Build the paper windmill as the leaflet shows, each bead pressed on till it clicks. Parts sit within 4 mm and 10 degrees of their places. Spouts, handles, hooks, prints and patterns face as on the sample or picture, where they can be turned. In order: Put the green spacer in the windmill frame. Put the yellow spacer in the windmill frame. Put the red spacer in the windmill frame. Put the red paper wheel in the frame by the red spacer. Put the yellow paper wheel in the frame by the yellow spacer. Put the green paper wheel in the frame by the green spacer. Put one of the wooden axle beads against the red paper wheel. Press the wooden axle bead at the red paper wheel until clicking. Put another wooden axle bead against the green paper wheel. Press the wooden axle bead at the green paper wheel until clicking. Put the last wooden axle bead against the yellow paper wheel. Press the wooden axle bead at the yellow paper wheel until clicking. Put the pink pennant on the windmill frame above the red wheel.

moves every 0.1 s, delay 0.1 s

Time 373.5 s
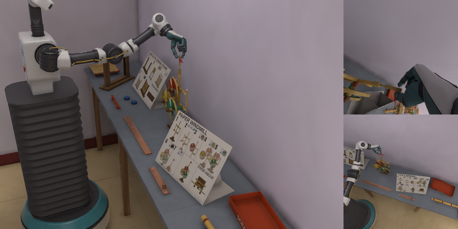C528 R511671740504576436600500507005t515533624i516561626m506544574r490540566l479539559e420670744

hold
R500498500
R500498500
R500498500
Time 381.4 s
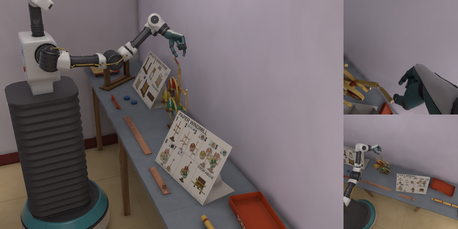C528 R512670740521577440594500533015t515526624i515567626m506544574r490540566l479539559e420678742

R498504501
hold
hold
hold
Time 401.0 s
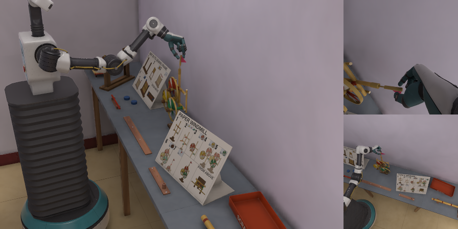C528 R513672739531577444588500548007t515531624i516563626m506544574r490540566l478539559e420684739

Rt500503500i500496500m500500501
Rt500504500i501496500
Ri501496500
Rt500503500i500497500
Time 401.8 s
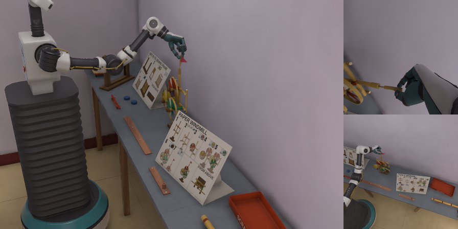C528 R513672739531577444588500548000t515536624i516556625m506544573r490540565l479539558e420684739

Rt501511497m500500497r500500497
R499497501m500500497r500500497l500500498
Rm500500497l500500498
R498496500m500500497r500500497l500500498
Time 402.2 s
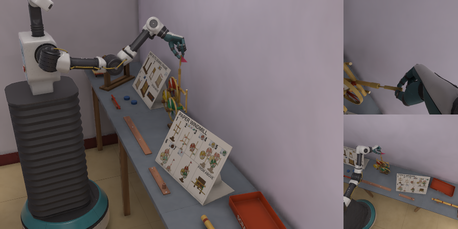C528 R513672740531577444588500548000t515537624i516556625m506544570r491540561l479540556e420684739

hold
R498496500m500500497r499500497l500501498
hold
Rm500500497r500501498l500501498
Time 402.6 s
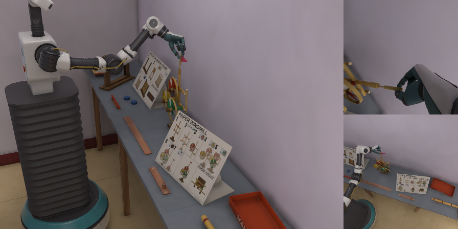C528 R513671739531577444588500548000t515537624i516556625m506544566r490540558l479541553e420683739

R498497501
hold
Rm500501498r499501499l500501499
hold
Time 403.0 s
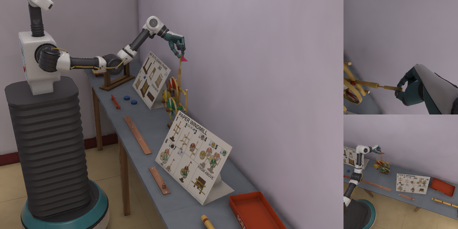C528 R513671739531577444588500548000t515537624i516556625m507544564r491541557l478541552e420683739

R498498501500502500500t501508497i501492497r499501499
R498498501500506500500t502505498i501494498r500502500
R497498502500510500500t501504499i500496499m500500501r500501501l501499500
R497498503499511500500t501503499i500497499m500499502r500500502l501499501
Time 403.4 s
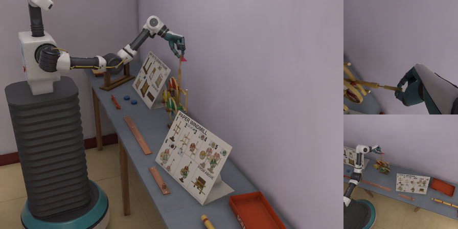C528 R512671739528577442590500544000t515536624i516556625m507545563r490543556l478542551e420682740

R497498503499511500500i500498499m500499503r500499502l501499502
R497498502500511500500t500502499m500499504r500499503l500499503
R497499501500511500500i500498500
R497498501500511500500i500498500m500500503r500499503l500499502
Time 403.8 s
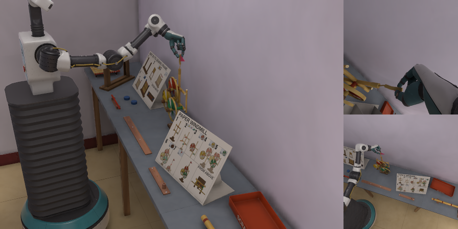C528 R512671740519577439596500529000t515535624i516557625m507544566r490542559l478541554e420678742

R497498502500511499500m500500503l501499502
R497498502500511499500
R497498502500508500500i500498499r500500501
R497498501500504500500t500501500m500500501r500500501l500500501
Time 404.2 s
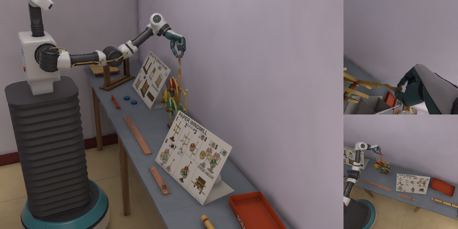C528 R511671741509577436599500514000t515535624i516557626m507544570r490541562l479539556e420674744

R498498500
hold
Rt501502500i500499500
hold
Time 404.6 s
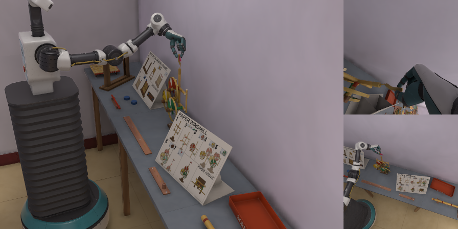C528 R511671741508577436599500512001t515535624i516557625m507544570r490541562l478539557e420672744

R497498501498500498500m500500501r500500501
R497498501497500496500t500502499i500498499
R497499502497500494500
R497499501497500494500
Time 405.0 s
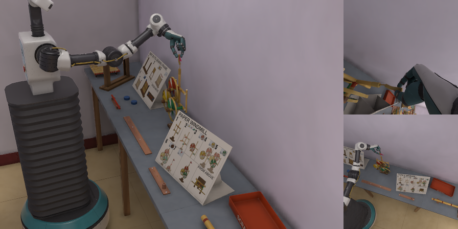C528 R511671741511575434599496512000t516535624i516557625m507544571r490541563l478540557e419674744

R497500501496500494500t500503500
R497499501496500495500i500498500
hold
hold
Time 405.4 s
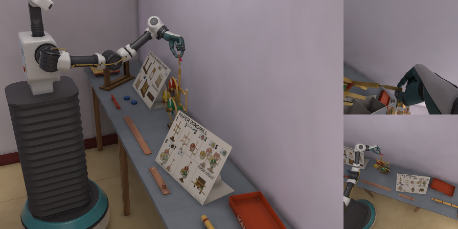C528 R510671741516571431599490513000t515536624i516558626m507544571r490541563l478540557e418680745

hold
R499498499
R499498498501500500500
R499499498502499500500
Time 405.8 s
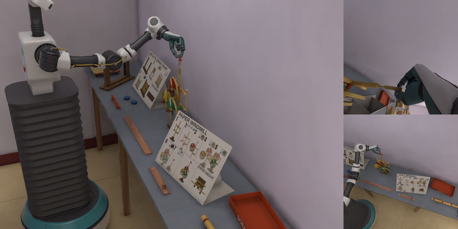C528 R510671741516570431599490513000t515536625i516558626m507544571r490541563l478540557e418680745

R499499499502499500500
R499499499502499500500
R499498499502499500500
hold
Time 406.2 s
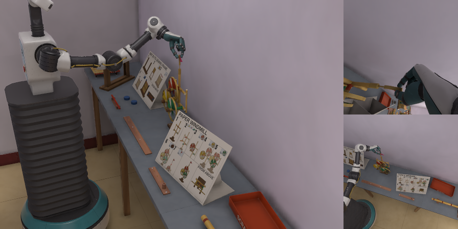C528 R511671740517572433599489514000t515536625i516558626m507544571r490541563l478540557e418680745

hold
hold
Rt500501500i500499500
Rt501500500i500499500
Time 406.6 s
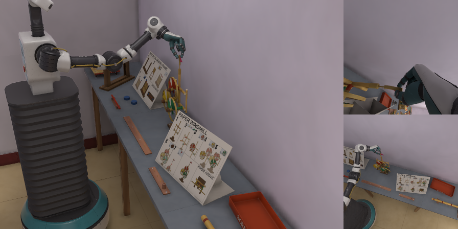C528 R511671740517573434598490514000t515536625i516558626m507544571r490541563l478540557e418681744

Rt500498500i500502500
Rt500496500i500504500
hold
Rt500498500m500500501r500500501l500500501
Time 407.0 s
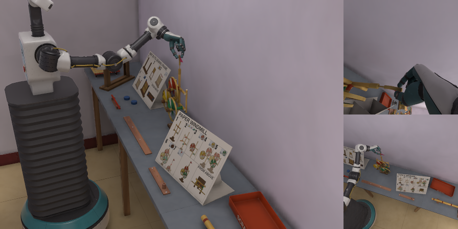C528 R511671740517573434598490514004t515533625i516560626m507544571r490541563l478540557e418681744

Rm500500502r500500502l500500502
Rt500501500
Rm500500502
R499498500i500499500r500499501l501500501
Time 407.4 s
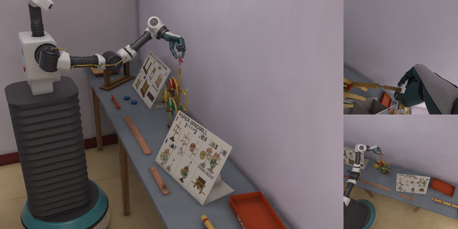C528 R511671740517573434598490514006t515532625i516562626m507544573r490541565l478539558e418681744

R500498500i500499499
hold
R500498500
R500498500
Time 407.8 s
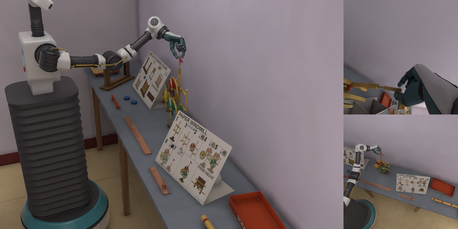C528 R511671740517573434598490514005t515533625i516560625m507544574r490540566l479539559e418680744

R500498500
R500498500
hold
R500498500
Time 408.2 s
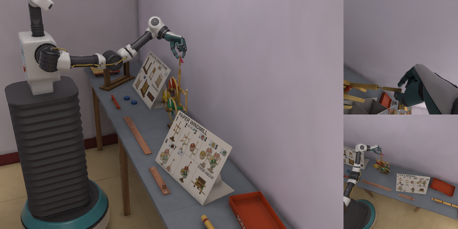C528 R512671740517573434598490514005t515533625i516561625m507544574r490540566l479539559e419680744

hold
hold
hold
hold
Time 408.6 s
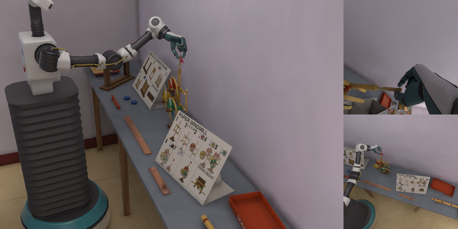C528 R513671739517573434598490514005t515533625i516561625m507544574r490540566l479539559e419679744

Rt500493499i499507500
hold
Rt500494500
hold
hold
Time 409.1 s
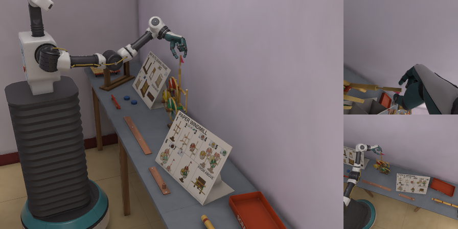C528 R513671739517573434598490514015t515526625i515567625m507544574r490540566l479539559e419679744

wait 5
R499492501
R498485501
R497476501
R494473501t500499500i500502501
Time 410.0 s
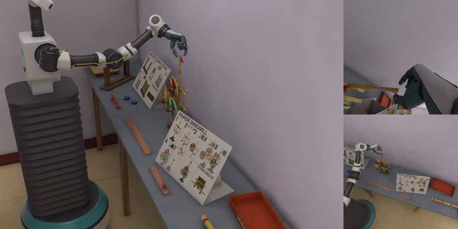C528 R513668740517573434598490514015t515526625i515567625m507544574r490540566l479539559e419677744

R484475505
R474481511i500501500
R468487521
R469491527
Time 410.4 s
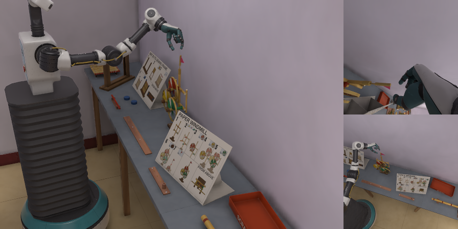C528 R506660742517573434598489514017t515525625i515569626m507544574r490540566l479539559e418674746

R475493524
R484494515
R492495506
hold
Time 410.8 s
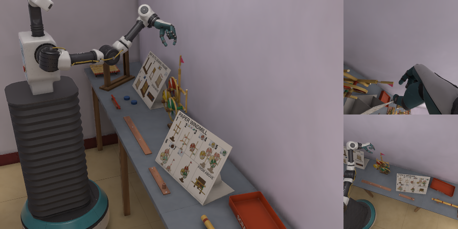C528 R498657751517573434598489514017t515525625i515569625m507544574r490540566l479539559e414675752

hold
hold
hold
hold
hold
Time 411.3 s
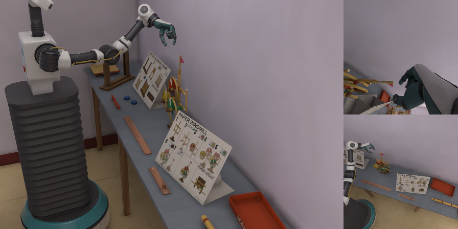C528 R498657751517573434598490514017t515525625i515569625m507544574r490540566l479539559e413675753

hold
hold
hold
hold
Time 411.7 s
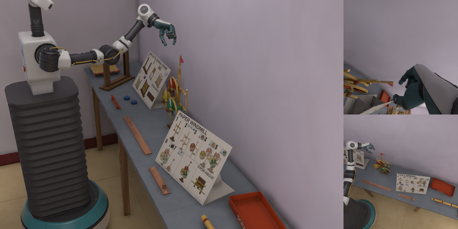C528 R498657751517573434598490514017t515525625i515569625m507544574r490540566l479539559e413675753

hold
hold
hold
hold
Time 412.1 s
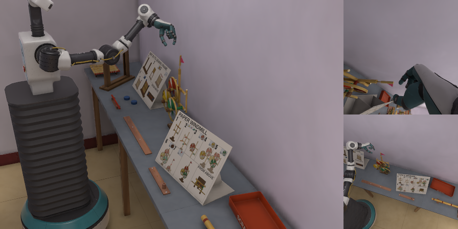C528 R498657751517573434598490514017t515525625i515569625m507544574r490540566l479539559e413675753

done
